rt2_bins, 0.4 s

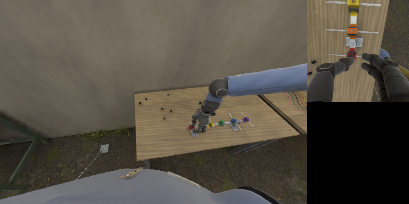R 511 -239 155, 1 0 -100, -95 -30 -1, 20, tips 0 -22 177, 15 21 178, -15 21 178. Base. Camera 132 5 834, 63 10 -77, 16 -99 0

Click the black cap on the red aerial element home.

0 128 128 122 128 128 128 222 128 128 128 128 128 128 128 128 128 128 128 128
